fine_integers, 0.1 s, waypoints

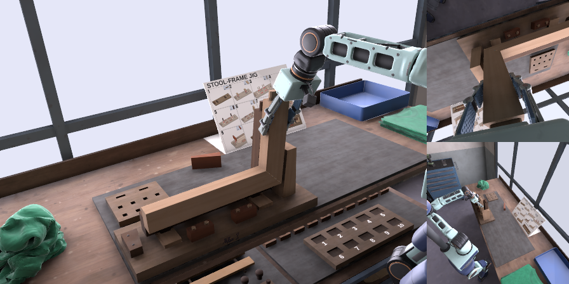R 483 218 286, 45 -11 -89, 47 87 13, 62. Base. Camera 58 1147 731, 51 -74 -43, -84 -54 -7
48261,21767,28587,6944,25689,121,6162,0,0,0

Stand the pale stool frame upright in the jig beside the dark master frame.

48132,21670,28171,7032,25538,662,4881,80,71,-4
